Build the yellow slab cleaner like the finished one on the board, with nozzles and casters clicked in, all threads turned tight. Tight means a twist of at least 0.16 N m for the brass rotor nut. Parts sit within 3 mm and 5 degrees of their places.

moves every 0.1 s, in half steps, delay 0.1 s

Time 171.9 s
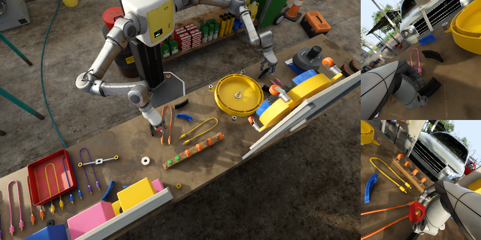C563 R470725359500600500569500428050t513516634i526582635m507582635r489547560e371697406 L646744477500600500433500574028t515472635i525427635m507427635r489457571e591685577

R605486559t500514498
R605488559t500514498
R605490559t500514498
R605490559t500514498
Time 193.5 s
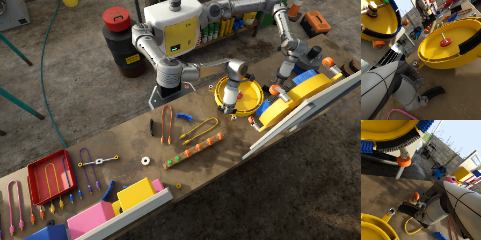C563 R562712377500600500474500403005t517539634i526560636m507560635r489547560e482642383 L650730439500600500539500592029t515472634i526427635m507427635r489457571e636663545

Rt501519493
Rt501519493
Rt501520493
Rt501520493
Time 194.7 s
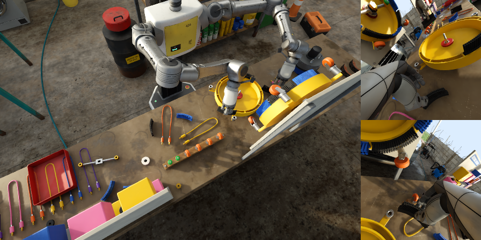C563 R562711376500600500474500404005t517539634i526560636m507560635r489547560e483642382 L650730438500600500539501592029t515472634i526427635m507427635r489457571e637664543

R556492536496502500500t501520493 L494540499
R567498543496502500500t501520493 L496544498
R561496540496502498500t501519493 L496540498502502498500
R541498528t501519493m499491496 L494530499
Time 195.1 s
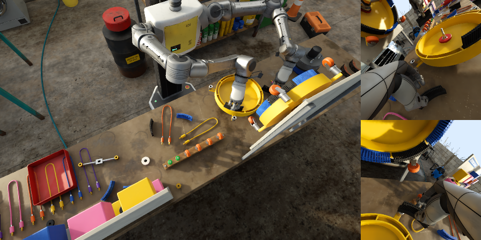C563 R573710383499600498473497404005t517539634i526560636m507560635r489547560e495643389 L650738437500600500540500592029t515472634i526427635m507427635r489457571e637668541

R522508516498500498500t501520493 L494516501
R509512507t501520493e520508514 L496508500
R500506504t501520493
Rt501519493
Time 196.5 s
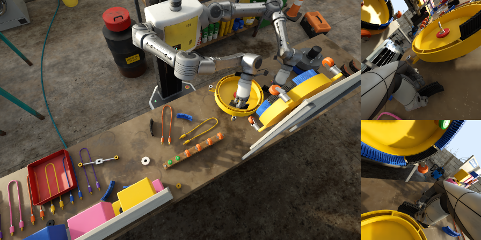C563 R580711387500600496472496404005t517539634i526560636m507560635r489547560e501644394 L649743437500600500541499591029t515472634i526427635m507427635r489457571e637671540

R503506508487502511500t500519493e539486540 L496496500498498500500t501495500i500504500m500505500
R507514513476504523500t500520493e564476573 L498496500498496502500
R510516515474502523500t500520493e569484579 Lt501496500i500504500m500505500
R506520513478500517500t500520493e553506559 L498498502t501496500i500504500m500505500
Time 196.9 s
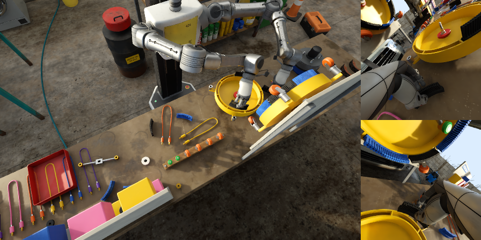C563 R581714388488598485472483406005t517539634i526560636m507560635r489547560e508641401 L649743437499600500539500592020t516467634i526431635m507432635r489457571e637671541

R499524506487500509500t500520493e530520531 Li500504500m500505500
R494524501t500520493 Lt501496500i500504500m500505500
R496516498t500520493 Lt501496500i500505500m500505500
R498510500t500520493 Li500505500m500505500
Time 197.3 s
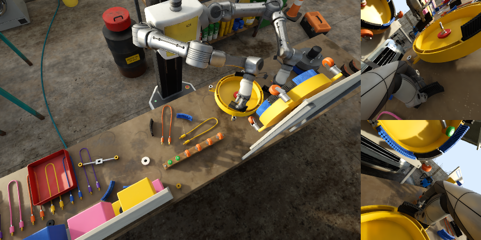C563 R582719389482596478474474407005t517539634i526560636m507560635r489547560e515643409 L649743437499600500539500592010t516463634i526436635m507438635r489457571e637671541

R502504502506496497500t500520493 Lt500501500i500505500m500503500
R504502500511494495500t500520493 Lt500499500i500501500
R499502492519498492500t500520493 Lt501490497i499502499m500503498r500500499
R493506489525502487500t500520492 Lt502482494i499505497m500506496r500500497
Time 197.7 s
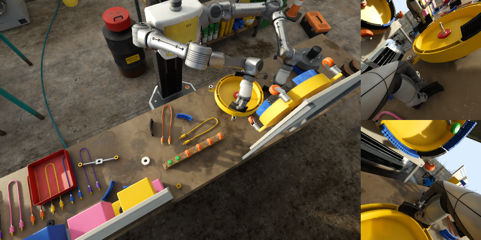C563 R583720388485597483475480405005t517539634i526560636m507560635r489547560e514644407 L649743437499600500539501592008t516464635i526439636m507440636r489457571e637671541

R489506487524502483500t500520492 Lt502479492i498508496m499509495
R489506491518500484500t500520492 Lt502481493r500500497
R489506495508500485500t500519492 L498494502t502482494i498509497r500500497
R490506501503502488500t500519492 L498490502t501482494r500500497
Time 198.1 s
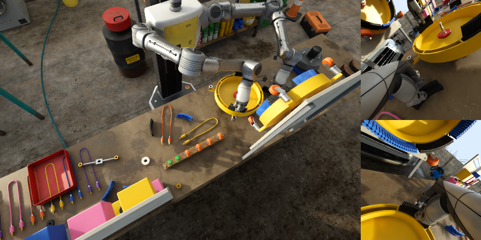C563 R581722387495600498473497404005t517539634i526560636m507560635r489547560e507644399 L649743437499600500539501592005t517460634i525439635m506440635r489457568e637671541

R492508503t500520493 L498486502t501482494r500500497
R492510501500502498500t500520493 L498482500t501482493r500499497
Rt500520493m499492496 L498474500t501482493r500499497
Rt500520493 L496468500500498500500t501482493r500499497
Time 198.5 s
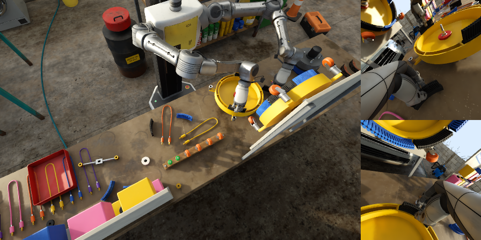C563 R581724387500600498472498404005t517539634i526560636m507560635r489547560e504645396 L649741437499600500539501592005t517460634i525439635m506440635r489456564e637670541

Rt500520493 L494466501500490500500t501482493r500499498
Rt500520493 L492468499500478500500t501482493
Rt500520493 L490464499500464498500t501482493r500498499
Rt500520493 L486456498500454498500t501482493
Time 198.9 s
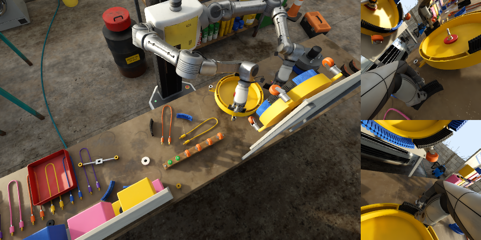C563 R581724387500600498472498404005t517539634i526560636m506560635r489547560e504645396 L649734437499600500528500596005t517460634i525439635m506440635r489455561e637666543

Rt500520493 L481448496500448500500t501482493
Rt500520492 L479442494500444500500t501482493
Rt500520492 L479440494498440500500t501482494
Rt500520492 L479442496498440500500t500482494
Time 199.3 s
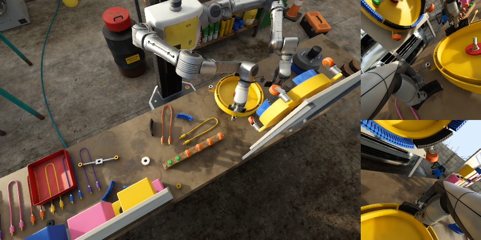C563 R580724387500600498472498404005t517539634i526560636m506560635r489547560e504645396 L645723436500600500490500599005t517460634i525439635m506440635r489453560e635659548

Rt500520493 L481444496500440500500t500482494
Rt500520493 L481444494500442500500t500482493
Rt499519493 L483450494500448500500t500482493e507496475
Rt499520493 L485458496500456500500t500482493e507496473
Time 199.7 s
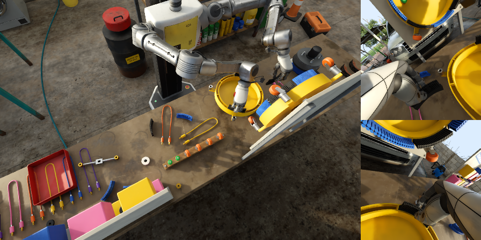C563 R581724387500600498472498404005t517539634i526560636m506560635r489547560e504645396 L642711435500600499449501586005t517460634i525439635m506440635r489453560e635657547

Rt499520493 L488468497500468500500t500482493e507506473
Rt499520493 L490480499500476500500t500482493e508512477
R498498502t499520493 L492490501t500482493e504508483
Rt499520492 L496496500502496500500t500482493e503504490
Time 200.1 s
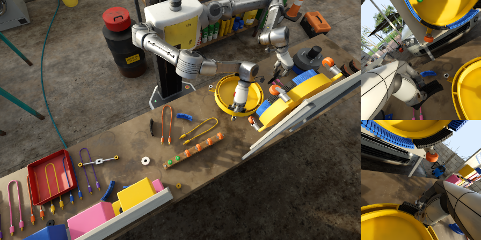C563 R581724387500600498472498404005t517539634i526560636m506560635r489547560e504645396 L640706434500600499431501572005t517460634i525439635m506440635r489453560e636657543

Rt499520492 Lt500482493
Rt499520492 Lt500482494
Rt499515495i498492497m500494498 Lt500482494
Rt500505499i499497499m500498499 Lt499482494
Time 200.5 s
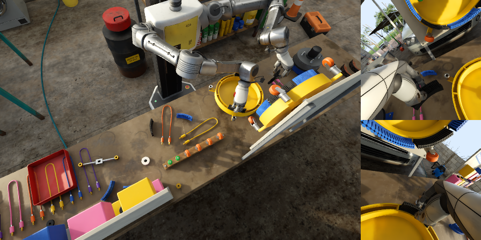C563 R581724387500600498472498404005t517539634i526560636m506560635r489547560e504645396 L640706434500600500430500572005t517460634i525439635m506440635r489453560e636657542

Rt500499500i500501500m500501500 Lt499482493
Lt499482493
Ri500501500m500501500 Lt499482493
Rt500500499i500501500m500501500 Lt499482493
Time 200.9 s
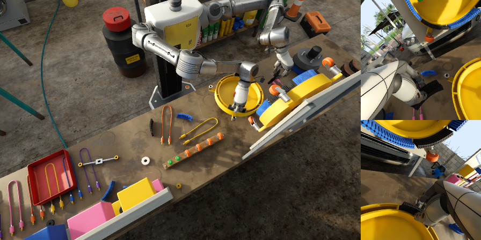C563 R581724387500600498472498404008t516537634i526561636m506562636r489547560e504645396 L640706434500600500430500572005t517460634i525439635m506440635r489453560e636657542

Rt500498500i500503500m500503500 Lt499482493
R496494500t499493500i500508500m500506500r500499503 Lt499482493
R496486500t499491500i500510500m500509500r500497507 Lt499482493
R496470500i500509500m500508500r500497507 Lt499482493
